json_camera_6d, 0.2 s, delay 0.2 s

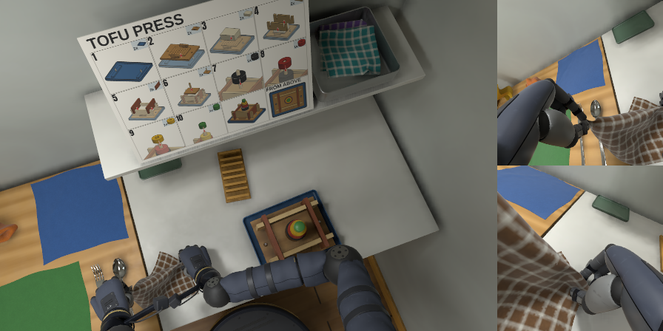R -192 294 1126, -34 37 87, -37 -90 24, 0, tips 16 39 123, 16 54 124, 7 44 67, -10 40 59, -21 40 54. L -300 313 940, -1 29 96, 60 76 -23, 0, tips 15 -41 123, 16 -55 124, 7 -45 63, -10 -43 56, -22 -42 51. Base. Camera 1180, 1 -30 -96
{"right": {"position": [-0.192, 0.294, 1.126], "rotation": [-0.868, 0.235, -0.437, -0.365, -0.899, 0.242], "gripper": 0.000, "thumb": [0.016, 0.039, 0.123], "index": [0.016, 0.054, 0.124], "middle": [0.007, 0.044, 0.067], "ring": [-0.010, 0.040, 0.059], "little": [-0.021, 0.040, 0.054]}, "left": {"position": [-0.300, 0.313, 0.940], "rotation": [0.797, -0.574, 0.186, 0.603, 0.764, -0.228], "gripper": 0.000, "thumb": [0.015, -0.041, 0.123], "index": [0.016, -0.055, 0.124], "middle": [0.007, -0.045, 0.063], "ring": [-0.010, -0.043, 0.056], "little": [-0.022, -0.042, 0.051]}, "base": [0.000, 0.000, 0.000]}

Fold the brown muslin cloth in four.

{"right": {"position": [-0.190, 0.293, 1.126], "rotation": [-0.868, 0.235, -0.437, -0.365, -0.899, 0.242], "gripper": 0.000, "thumb": [0.016, 0.042, 0.122], "index": [0.016, 0.051, 0.124], "middle": [0.007, 0.044, 0.066], "ring": [-0.010, 0.041, 0.059], "little": [-0.021, 0.041, 0.053]}, "left": {"position": [-0.299, 0.311, 0.941], "rotation": [0.797, -0.574, 0.186, 0.603, 0.764, -0.228], "gripper": 0.000, "thumb": [0.017, -0.048, 0.120], "index": [0.017, -0.047, 0.121], "middle": [0.007, -0.044, 0.063], "ring": [-0.010, -0.043, 0.055], "little": [-0.022, -0.042, 0.051]}, "base": [0.000, 0.000, 0.000]}
